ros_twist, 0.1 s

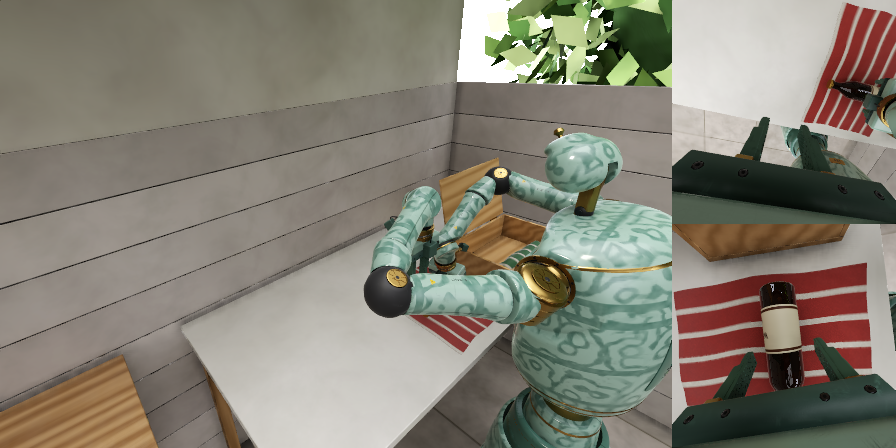R 410 -3 79, 3 -35 -94, -100 -10 0, 80. L 353 258 280, 0 -1 -100, 1 -100 1, 40. Base. Camera -126 902 827, 71 -55 -44, -64 -77 -5

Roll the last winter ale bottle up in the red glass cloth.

right_twist: {linear: {x: -0.052, y: -0.060, z: 0.057}, angular: {x: 0.22, y: 0.02, z: 0.95}}
right_gripper: {position: 0.080}
left_twist: {linear: {x: -0.039, y: -0.101, z: -0.115}, angular: {x: 0.00, y: 0.00, z: 0.00}}
left_gripper: {position: 0.040}
cmd_vel: {linear: {x: 0.000, y: 0.000}, angular: {z: 0.00}}
